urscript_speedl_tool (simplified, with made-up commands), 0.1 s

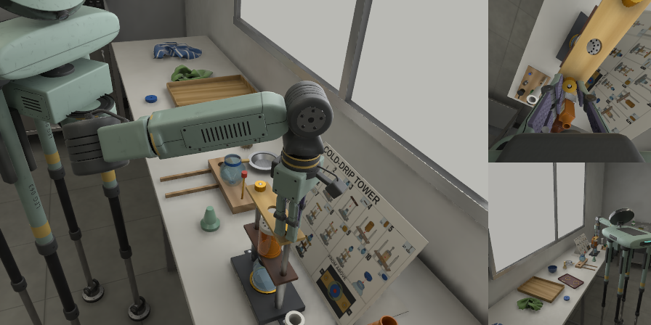R 108 512 529, 0 100 0, 60 0 80, 24. Base. Camera 785, 2 57 82, 100 -4 0

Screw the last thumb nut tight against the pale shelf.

speedl(in_tool([-0.001, -0.004, 0.000, 0.02, -0.01, 2.06]), a=5)
rq_move(217)
set_base([0.000, 0.000, 0.00])
